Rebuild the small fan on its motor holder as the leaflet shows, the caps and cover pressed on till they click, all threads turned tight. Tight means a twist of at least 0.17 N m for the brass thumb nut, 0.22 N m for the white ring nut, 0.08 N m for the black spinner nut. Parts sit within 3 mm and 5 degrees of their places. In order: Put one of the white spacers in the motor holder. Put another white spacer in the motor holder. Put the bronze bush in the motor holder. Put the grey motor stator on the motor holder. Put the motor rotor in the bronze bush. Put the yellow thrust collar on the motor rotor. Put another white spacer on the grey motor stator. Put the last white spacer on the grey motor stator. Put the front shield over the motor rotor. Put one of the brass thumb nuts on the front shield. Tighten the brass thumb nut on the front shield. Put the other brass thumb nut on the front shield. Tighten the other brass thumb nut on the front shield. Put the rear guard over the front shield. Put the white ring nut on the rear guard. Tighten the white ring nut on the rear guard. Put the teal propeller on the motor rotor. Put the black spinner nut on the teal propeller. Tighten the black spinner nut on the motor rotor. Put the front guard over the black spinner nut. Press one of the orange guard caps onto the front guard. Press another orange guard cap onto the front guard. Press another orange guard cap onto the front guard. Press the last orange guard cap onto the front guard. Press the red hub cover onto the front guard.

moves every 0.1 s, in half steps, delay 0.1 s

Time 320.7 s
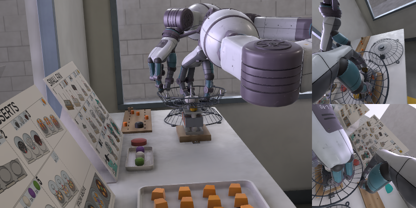C511 R503554603500600500431500427004t522540653i524573655m509555578e596512707 L528560589500600500565500424055t521480653i534404655m509404654e553526456

L438498460
L454498443
L478500441t494491499e526498449
L519502458e521496458
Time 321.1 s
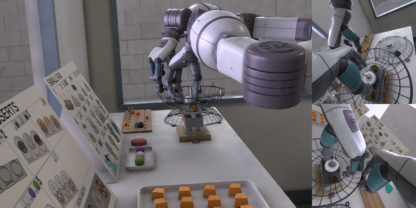C511 R503554603500600500431500427004t522540653i524573655m509555578e596512707 L518560583501600500565500424059t522483654i534404655m509404655e556527452

L548498482t500499500e514496473
L564500515e498498502
L557500539t500501500
L528502542
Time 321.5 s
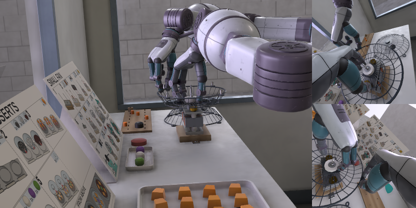C511 R503554603500600500431500427004t522540653i524573655m509555578e596512707 L524560578500600501565501424059t521480653i533398655m509404655e558527446

L489500528i500505499
L473500509i500501500m501505499
L477500496m500501499
Li500499500
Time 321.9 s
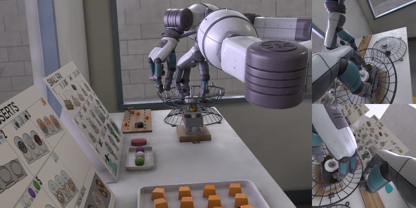C511 R503555603500600500431500427004t522540653i524573655m509555578e596512707 L525561584500600500565500424055t521480653i534405654m509404654e556527451

Lm500499500
hold
hold
hold
L526500520
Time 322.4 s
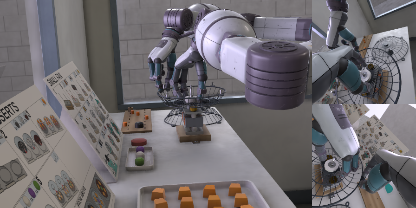C511 R503554603500600500431500427004t522540653i524573655m509555578e596512707 L524560584500600500565500424056t521480653i534404654m509404654e556527451

L543500539
L519500539
L471498517e491492518
L438498484
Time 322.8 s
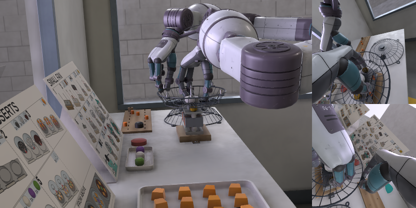C511 R503554603500600500431500427004t522540653i524573655m509555578e596512707 L529560589500600500565500424056t521480653i534404654m509404654e554527456

L438498458
L455498441
L478500441t494491499
Rt501511497 L517502458t498495500
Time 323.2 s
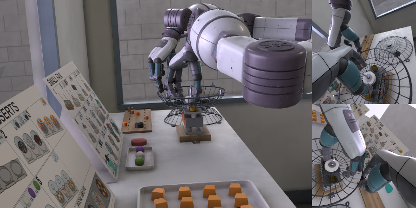C511 R503555603500600500431500427004t522540653i524573655m509555578e596512707 L518560582501600500565500424058t522482653i534404654m509404654e557527449

L546500482t500499500e514496473
L563500513e500492500
L562500540
L549502559
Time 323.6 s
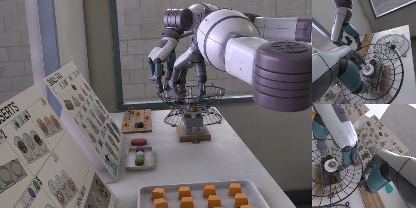C511 R503554603500600500431500427004t522540653i524573655m509555578e596512707 L526560580500600501565501424059t521480653i534398655m509402654e557527448

L520502559i500505500
L485500543i500501500m500505499
L454500518
L438500484i500499500e503496491
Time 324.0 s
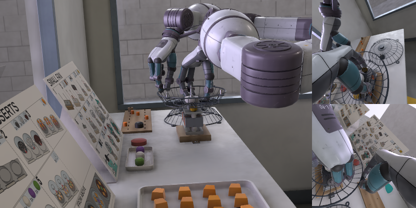C511 R503554603500600500431500427004t522540653i524573655m509555578e596512707 L529560589500600500565500424056t521480653i534405654m509403654e554527456

L438500460
L454498443
L478498441t494491500m500500501
L517502458
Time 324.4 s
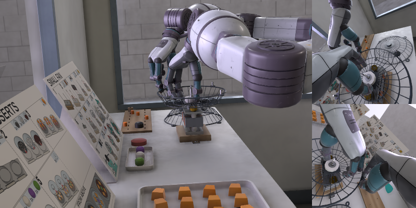C511 R503554603500600500431500428004t522540653i524573655m509555578e596512707 L519560583501600500565500424059t522484653i534404654m509404654e555527452

L548500482t500499500
L564500515e498494502
L562500540e485490529
L547502559i501507500
